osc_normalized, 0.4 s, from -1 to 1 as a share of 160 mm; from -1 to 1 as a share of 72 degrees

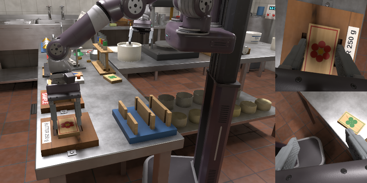R 278 -65 186, 7 68 -73, 100 -8 2, 94. L 469 534 41, -17 38 -91, 91 41 0, 59. Base. Camera 231 1138 413, 4 -92 -39, -100 -6 3

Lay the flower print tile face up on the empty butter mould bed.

[0.000, 0.000, 0.000, 0.000, 0.000, 0.000, -1.00, 0.004, -0.003, -0.001, -0.003, 0.003, 0.000, -0.57, 0.000, 0.000, 0.000]
